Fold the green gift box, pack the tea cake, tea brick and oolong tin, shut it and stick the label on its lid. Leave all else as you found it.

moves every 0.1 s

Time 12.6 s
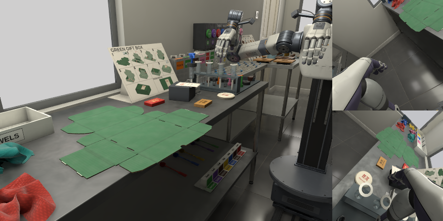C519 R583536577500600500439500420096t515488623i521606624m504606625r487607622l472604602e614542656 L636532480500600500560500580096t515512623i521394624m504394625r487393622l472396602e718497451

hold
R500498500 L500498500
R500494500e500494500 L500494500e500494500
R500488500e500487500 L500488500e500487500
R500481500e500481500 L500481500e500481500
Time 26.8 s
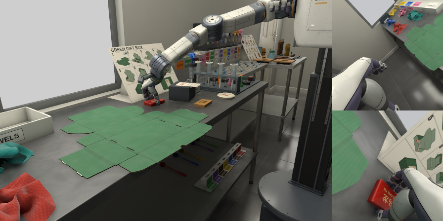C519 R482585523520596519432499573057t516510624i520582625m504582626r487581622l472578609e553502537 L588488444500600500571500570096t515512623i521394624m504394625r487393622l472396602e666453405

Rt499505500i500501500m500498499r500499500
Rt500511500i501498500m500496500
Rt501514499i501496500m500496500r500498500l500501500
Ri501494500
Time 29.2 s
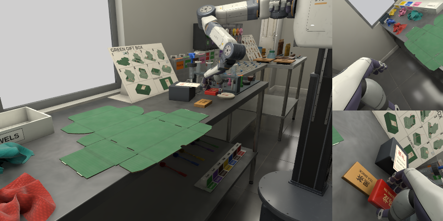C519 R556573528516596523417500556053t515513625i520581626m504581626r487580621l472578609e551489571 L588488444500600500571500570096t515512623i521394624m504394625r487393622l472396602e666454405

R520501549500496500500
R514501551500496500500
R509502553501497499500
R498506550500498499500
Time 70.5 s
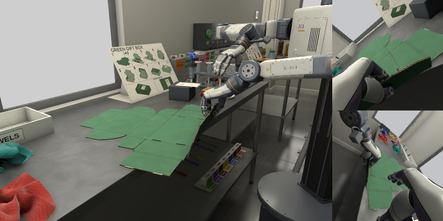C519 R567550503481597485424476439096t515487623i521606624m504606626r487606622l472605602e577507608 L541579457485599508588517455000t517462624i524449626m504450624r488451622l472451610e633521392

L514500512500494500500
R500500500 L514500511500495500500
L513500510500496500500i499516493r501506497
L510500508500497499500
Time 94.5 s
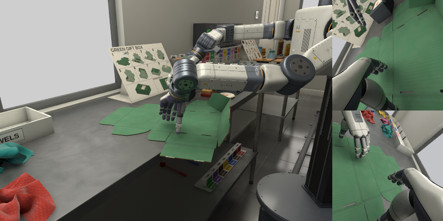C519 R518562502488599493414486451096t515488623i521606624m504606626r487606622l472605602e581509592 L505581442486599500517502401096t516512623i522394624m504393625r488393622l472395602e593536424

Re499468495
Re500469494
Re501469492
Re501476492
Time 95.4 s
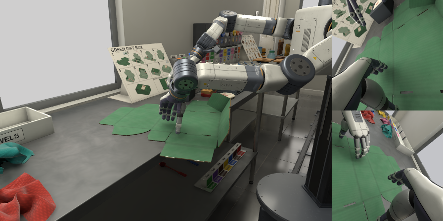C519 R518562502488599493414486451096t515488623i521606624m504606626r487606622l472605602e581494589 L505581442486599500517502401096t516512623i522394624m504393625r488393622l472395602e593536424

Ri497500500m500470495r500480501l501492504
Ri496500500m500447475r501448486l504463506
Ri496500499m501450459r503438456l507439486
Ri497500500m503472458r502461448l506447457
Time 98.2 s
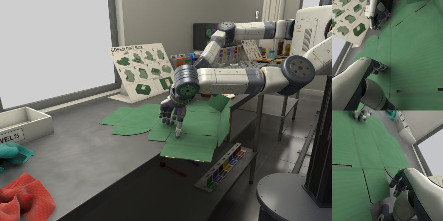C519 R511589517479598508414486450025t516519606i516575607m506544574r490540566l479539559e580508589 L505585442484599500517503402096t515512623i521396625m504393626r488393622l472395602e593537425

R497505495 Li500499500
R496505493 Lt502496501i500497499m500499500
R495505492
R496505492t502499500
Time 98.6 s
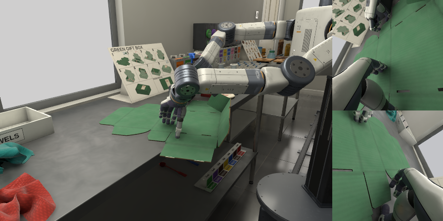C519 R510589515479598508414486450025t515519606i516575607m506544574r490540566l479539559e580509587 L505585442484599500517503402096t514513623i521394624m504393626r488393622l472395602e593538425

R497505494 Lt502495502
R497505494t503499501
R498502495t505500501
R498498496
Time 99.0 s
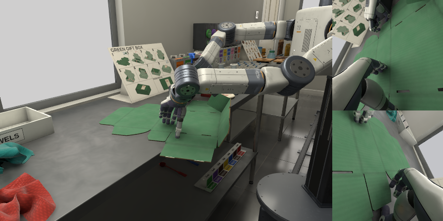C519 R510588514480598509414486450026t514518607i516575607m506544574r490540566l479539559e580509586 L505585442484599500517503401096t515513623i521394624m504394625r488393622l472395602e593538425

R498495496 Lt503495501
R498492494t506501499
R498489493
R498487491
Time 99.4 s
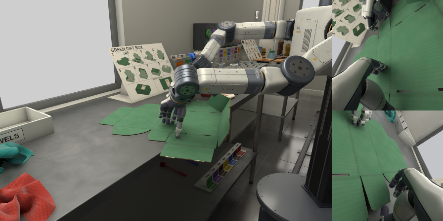C519 R510585514479597509414486450027t515517608i516575607m506544574r490540566l479539559e580507586 L505585442484599500517503401096t515513622i521394624m504394625r488393622l472395602e593538425

R497485488t506503498 Lt503494502m500499500
R496483485e499488491 Lt503493502
R495482481e498486485
R495483478t506503498 Lt503492502
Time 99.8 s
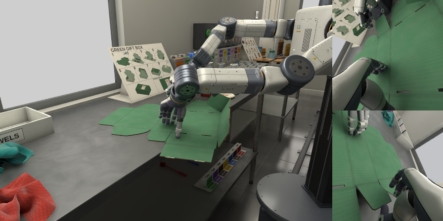C519 R509577510479597508414486450026t516518606i516575607m506544574r490540566l479539559e580503584 L505585442484599500517502401096t515514622i521394624m503394625r488393622l472395602e592537426

R493486476 Lt503493502i500501500
R492491473t505502499 Lt503494501m501499501
R491495471498501502500 Lt503495501m502499501
R491497473497501504500 Lt503495501
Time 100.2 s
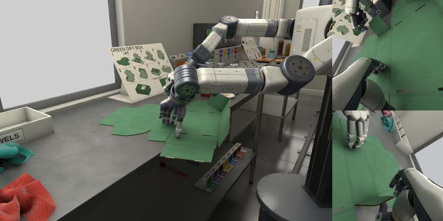C519 R507573500478597507414484451024t521520605i516575607m506544574r490540566l479539559e579501576 L505585441485599499517502402096t515513622i521394624m504393625r488393622l472395602e592537425

R492500474496500505500t501500500
R492505474496500505500t499499500
R491509474495500506500
R492513475495500506500t498499501e501526484 Lm501500501
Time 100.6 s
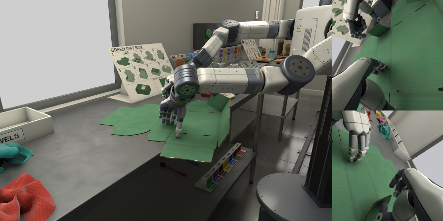C519 R504574489470596501416475452025t520520606i516575607m506544574r490540566l479539559e579506569 L505585442484599499517502402096t515513622i521394624m504393625r488393622l472395602e592537425

R492517477496500506500t497499501e503532485
R493521480496500506500e505535487
R494523484496500506500t498499500e506536489
R495521488497500506500e507534492
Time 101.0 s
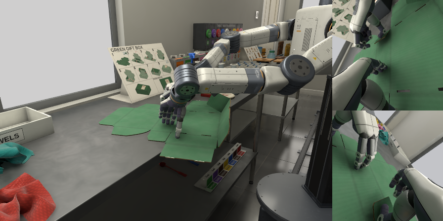C519 R502581482463593496419465453026t516519606i516575607m506544574r490540566l479539559e581520563 L505585442484599499517502402096t515513622i521394624m504393625r488393622l472395602e592537426

R496502493498500504500t499499500e504521500
R497479497e501507508 Lm501501501
R497465500t501500500e498496511
R498463501
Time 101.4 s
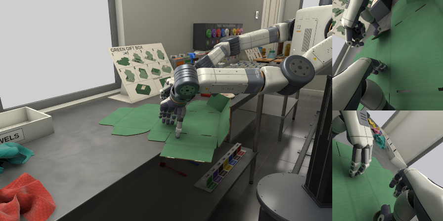C519 R501572481460592494420462454026t516518606i516575607m506544574r490540566l479539559e582524565 L505585442484599500517502402096t515513622i521394624m504393625r488393622l472395602e592537425

R498463500
R498466499t499500500
R498478499t499500500
hold
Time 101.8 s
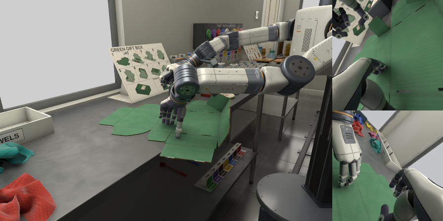C519 R501560481460592495420462454026t516518606i516575607m506544574r490540566l479539559e580518567 L505585442484599500517502402096t515513622i521394624m504393625r488393622l472395602e592537425

hold
hold
hold
hold
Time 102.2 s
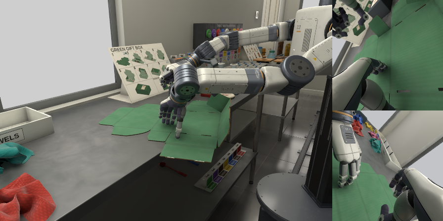C519 R501560481460592495420462454026t516518606i516575607m506544574r490540566l479539559e580518567 L505585442484599500517502402096t515513622i521394624m504393625r488393622l472395602e592537425

R497503500 Lt502495501
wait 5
Lm500502500
hold
hold
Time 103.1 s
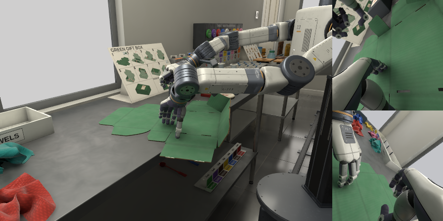C519 R501561481460592495420462454026t516518606i516575607m506544574r490540566l479539559e580518567 L505585442485599499517502402096t515513622i521395624m504393625r488393622l472395602e592537425

Lt502495501m501502501
hold
Lm501502502
hold
hold
hold
hold
Lt501495501
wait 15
Lm501502501
hold
hold
L500501501
L500491501t502495501
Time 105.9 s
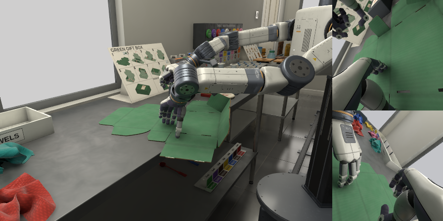C519 R501561481461592495420463454026t516518606i516575607m506544574r490540566l479539559e580518567 L505585442486599499517502401096t516510623i521395624m504394626r488393622l472395602e593537425

L500490501
R500499500 L500492500t500502500m500499499
Lt499504500
hold
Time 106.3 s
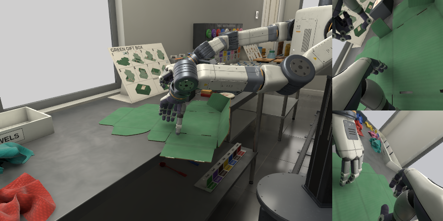C519 R501561481461592495420463454026t516518606i516575607m506544574r490540566l479539559e580518567 L505582442486599499517502401096t516512623i521395624m505394625r488393622l472395602e593537425

Lm499499500
hold
hold
R501500499
R501501496500499500500 L502500496500499500500 B500500497
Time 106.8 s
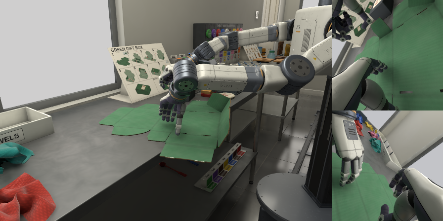C519 R501561480461592495420463454026t516518606i516575607m506544574r490540566l479539559e580518567 L505582442486599499517502401096t516512623i521395624m504393625r488393622l472395602e592537425

R501501490500498500500 L504500490500498500500 B500500493
R503500484500497500500 L507500484500497500500 B500500488
R505500480500497500500 L508500481500497500500 B500500485
R505500478500497500500e502497483 L509501479500497500500 B500500483
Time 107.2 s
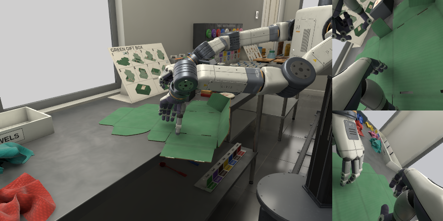C519 R501561480461592495420463454026t516518606i516575607m506544574r490540566l479539559e582518566 L505582442486599499517502402096t516512623i521395624m504393625r488393622l472395602e593538423

R504500481500497500500 L508501481500497500500 B500500485
R503500485 L507501485 B500500488
R502501491500498500500 L504500491500499500500 B500500494
L501499496500499500500
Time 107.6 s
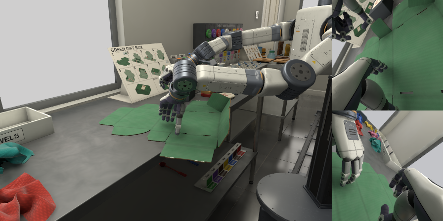C519 R501561481461592495419463454026t516518606i516575607m506544574r490540566l479539559e584518564 L505582442486599499517502401096t516512623i521395624m504393625r488393622l472395602e592540422

hold
L500501501
hold
hold
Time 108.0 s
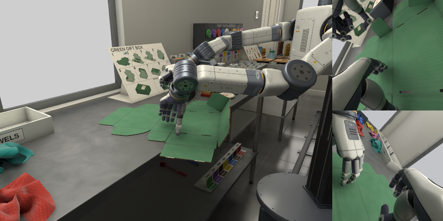C519 R501561480461592494420463453026t516518606i516575607m506544574r490540566l479539559e584518564 L505582442486599499517502402096t516512623i521395624m504393625r488393622l472395602e593540422

L500500500
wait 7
Re499496499
Re498489498
Re498483498
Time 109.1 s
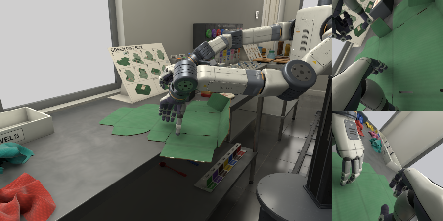C519 R501561480461592495420463453026t516518606i516575607m506544574r490540566l479539559e584516564 L505582442486599499517502402096t516512623i521395624m504393625r488393622l472395602e593540422

Re499481498
hold
hold
hold
hold
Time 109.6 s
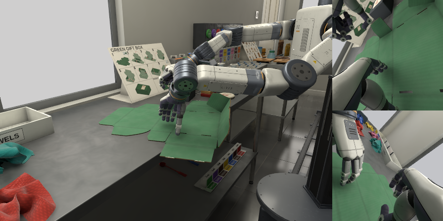C519 R501561480461592494420463453026t516518606i516575607m506544574r490540566l479539559e584511564 L505582442486599499517502402096t516512623i521395624m504393625r488393622l472395602e593540422

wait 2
Rt501499503i500502504m500500502
Rt503494511i500510514m499503518r500497508l500500502
Rt500484516i501522516m498522540r499505533l501498520
Rt497475513i503522511m498544544r497534553l498517544
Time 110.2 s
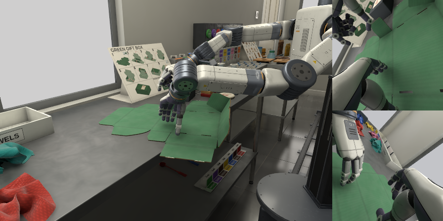C519 R501561480461592494420463453053t517506621i516594624m505555607r489540590l480536573e584511564 L505582442486599499517502402096t516512623i521395624m504393625r488393622l472395602e593540422

Rt500478506i503516503m499552530r499562544l493553543
Rt499487500i504505500m500539510r499554520l490562520
Rt499495499i503503500m500521501l496540499
Ri502502499m500509499r499514498l500517494
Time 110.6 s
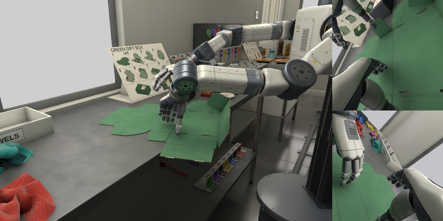C519 R501561480461592494420463453096t515488623i521604624m504604626r488600623l471598606e584511564 L505582442486599499517502402096t516512623i521395624m504393625r488393622l472395602e593540422

Rl501508496
Ri500501500l500505497
R507499505502496497500m500501500 L500488500
R519498512506491492500e498498524 L500469500
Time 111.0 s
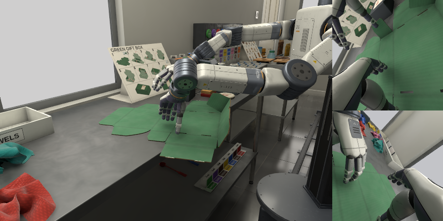C519 R503561481463593495420466450096t515488623i521606624m504606625r487606622l472601604e584510565 L505579442486599499517502402096t516512623i521395624m504393625r488393622l472395602e593539422

R527497519509487489500e497500530 L503454498501499500500
R531499520510485488500e499498530 L509452496502497500500
R530501520510485488500 L519463488506493500500
R530505519510485487500 L531478480509489501500
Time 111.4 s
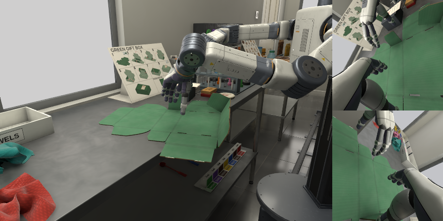C519 R515561490479598502429486431096t515488623i521606624m504606625r487606622l472601604e583509576 L510562439485599503524507403096t516512623i521395624m504393625r488393622l472395602e595537415

R525518516508487489500 L540489475512486501500
R517534510505491492500 L543493474513485500500
R509547506503496495500 L542493475513485500500
R503551503e502523495 L541494476512485500500
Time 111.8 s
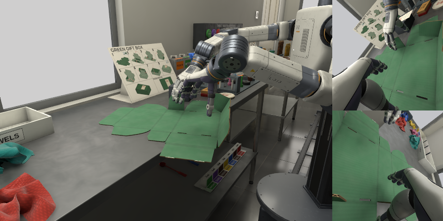C519 R522576494488599507436498423096t515488623i521606624m504606625r487606622l472601604e583514580 L527559429482597517543523413096t516512623i521395624m504393625r488393622l472395602e617544400

R501543501 L542494475512485500500
R500526499 L542494475512486501500
R500514499 L532507481510488501500
R500510500 L517527489507492500500
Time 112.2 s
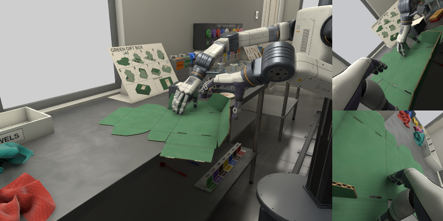C519 R522585494488599507436498424096t514488623i521606624m503606625r487606622l472601604e584520579 L542559421476593527558536427096t516512623i521395624m504393625r488393622l472395602e640547391

R500511501 L498541497504496499500
Rt501500500 L482544502
L475535505
Rt502501501 L477519506499502499500
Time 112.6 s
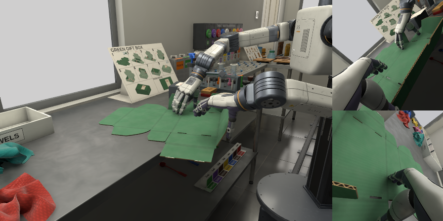C519 R522585494487599507435497424096t514486622i521606624m503605625r487606622l472601604e584520578 L536574422476593529559538429096t516512623i521395624m504393625r488393622l472395602e639554396

Rm502501501 L481507507499504499500
Rt503502501 L483503508498506499500t499500500
Rt503502501 L482503511498509498500
Rm502502500 L481502516497511498500
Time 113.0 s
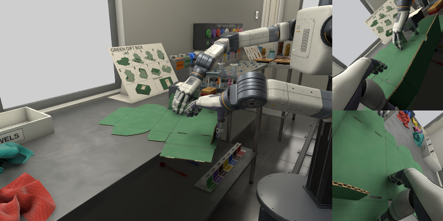C519 R522585494487599507435497424096t514487623i521606624m504606625r487606622l472601604e584520579 L530575426481594529552535422096t515513622i521395624m504393625r488393622l472395602e629554399

R500510501t503502501 L483501522497512498500t500499500
L488498527497513498500
Rt503503501 L493498531496514498500t500498501
L498499534496515498500t500497501
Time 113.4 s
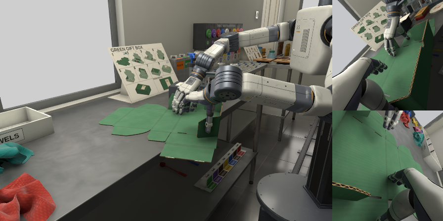C519 R522585494487599507435497424096t515487623i521606624m504606625r487606622l472601604e584520578 L526574437488596527537529412096t515514622i521395624m504393625r488393622l472395602e617552405

Rm501502501 L505502535496515498500
Rt503504501 L511504534496515499500
L517506531497514499500t501498500
Rt503504502 L521507527498514499500t501498500
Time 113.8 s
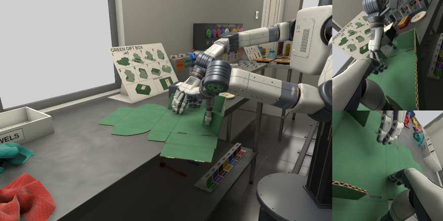C519 R522585494487599507436497424096t515487622i521606624m504606625r487606622l472601604e584520579 L532575451495597524518524405096t515512623i521395624m504393625r488393622l472395602e613553409

L522508521500511499500t501497500
L522509515500508500500
Rt503505502m501502501 L519509508500504500500t501498501e514504493
L515507504
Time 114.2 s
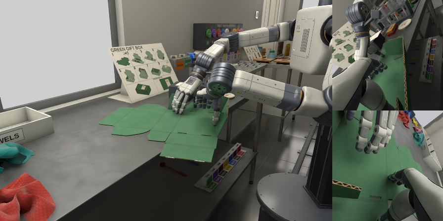C519 R522585494487599507436497424096t515487623i521606624m504606626r487606622l472601604e584520579 L541578456497597523508523403096t515509623i521395624m504393625r488393622l472395602e617555408

L507496502501500499500t502499500
Rm501503500 L499481501t502499500
L493469501t503499500
L492464501t502500500
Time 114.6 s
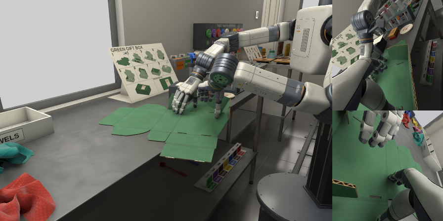C519 R522585494487599507436497424096t515488623i521606624m504606626r487606622l472601604e584520579 L541569457498597524509524403096t516508623i521395624m504393625r488393622l472395602e617553407

L492464501
L492465501t501501500
L484475495499497499500t499503500
L471491486498492499500t498504500
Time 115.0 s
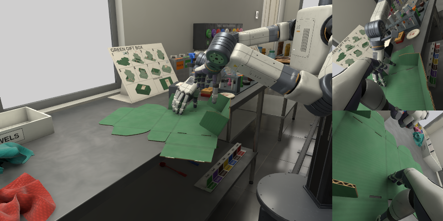C519 R522585494487599507436497424096t515488623i521606624m504607626r487606622l472601604e584520579 L537557456497597523511523403096t516510623i521395624m504393625r488393622l472395602e610548407

Rt504504501 L462503479498489499500
Rm502502499 L459507476498488499500
L459507476497488499500
L458506477497487500500
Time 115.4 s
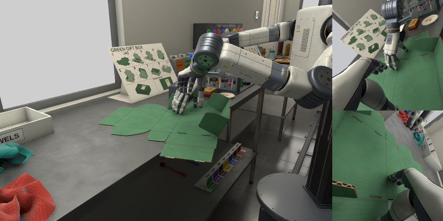C519 R522585494488599507435498424096t515487623i521606624m504606625r487606622l472601604e584520578 L521559447496598519528520406096t515512623i521395624m504393625r488393622l472395602e603543410

Rm501502500 L458506477497487500500
L459506477497487500500
Rt503505502m501502501 L459506477496488499500
L459507476496488499500
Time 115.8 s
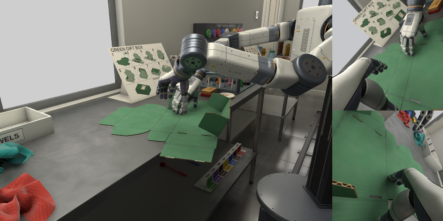C519 R522585494488599507435498424096t515487623i521606624m504606625r487606622l472602604e584520578 L505560437494599514544515412096t515512623i521395624m504393625r488393622l472395602e594535416

L468505482497491500500
L483504491
Rt503505501
hold
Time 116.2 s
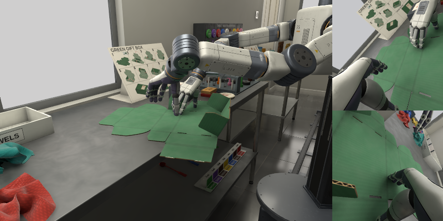C519 R522585494487599507435497424096t515487623i521606624m504607625r487606622l472602604e584520578 L499561434493599512549514414096t515512623i521395624m504393625r488393622l472395602e589529420

L498502499500499500500
hold
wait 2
Rt504507502
Rt503506501m500502501 L498503499
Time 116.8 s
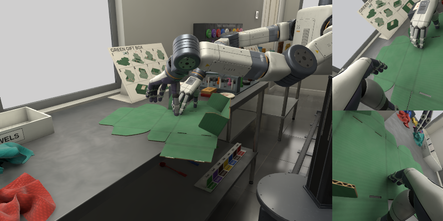C519 R522585494487599507435497424096t515487622i521606624m504607625r487606622l472602604e584520578 L499561434493599512550514414096t515512623i521395624m504393625r488393622l472395602e589529420

Rt503505501 L497504498
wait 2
Rm501501500
Rt504504501
Rm501501500
